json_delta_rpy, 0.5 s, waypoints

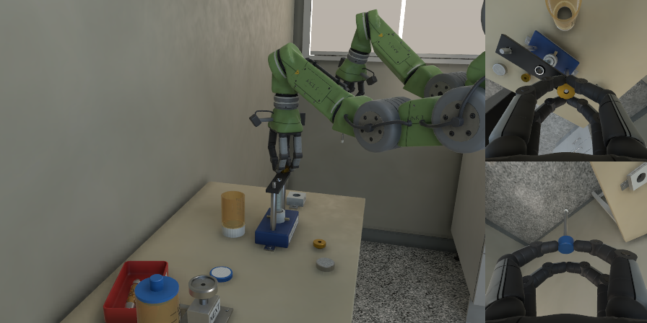R 537 -414 250, 31 -15 -94, 43 90 0, 17, tips 18 -16 131, 18 17 131, -18 5 130, -18 -6 130. L 552 -34 158, 0 1 -100, 72 -69 -1, 0, tips 19 7 145, 18 -8 145, -18 -7 144, -18 8 144. Base. Camera 119 941 519, 47 -83 -31, -87 -49 0

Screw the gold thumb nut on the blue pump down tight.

{"right": {"position": {"x": 0.0, "y": 0.0, "z": 0.1}, "grip": 0.02, "thumb": {"thumb_x": 0.0, "thumb_y": 13.6, "thumb_z": -7.6}, "index": {"index_x": -1.0, "index_y": -22.9, "index_z": -16.0}, "middle": {"middle_x": 0.0, "middle_y": -20.8, "middle_z": -15.1}, "ring": {"ring_x": 0.0, "ring_y": 20.2, "ring_z": -15.1}}, "left": {"position": {"x": 0.2, "y": 0.3, "z": 1.1}, "rotation": {"roll": 0.0, "pitch": 0.1, "yaw": -25.7}, "grip": 0.11, "thumb": {"thumb_x": -1.0, "thumb_y": 9.8, "thumb_z": 1.5}, "index": {"index_x": 0.0, "index_y": -7.8, "index_z": 1.5}, "middle": {"middle_x": 0.0, "middle_y": -9.8, "middle_z": 1.9}, "ring": {"ring_x": 0.0, "ring_y": 7.8, "ring_z": 2.0}}, "base": {"forward": 0.2, "left": 0.2, "turn_left": 0.0}}
